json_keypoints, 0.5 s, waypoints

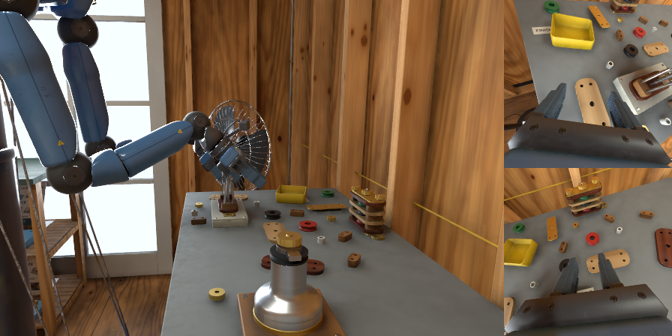R 596 -57 994, 74 -6 -67, -10 -100 -1, 38. L 541 259 926, 60 -43 -68, -52 -85 8, 78. Base. Camera 444 -1023 1227, 13 97 -20, 99 -13 0
{"right": {"points": [506.9, -48.8, 1074.5, 598.7, -27.7, 994.7, 593.2, -85.4, 994.1]}, "left": {"points": [469.8, 310.5, 1007.1, 516.1, 217.2, 930.0, 566.8, 300.7, 921.7]}, "base": [0.0, 0.0, 0.000]}

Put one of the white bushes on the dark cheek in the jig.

{"right": {"points": [667.2, -169.1, 1013.1, 741.5, -159.1, 915.0, 726.2, -215.0, 914.8]}, "left": {"points": [469.6, 310.9, 1006.9, 515.9, 217.5, 929.8, 566.6, 301.0, 921.5]}, "base": [0.2, 0.1, 0.000]}
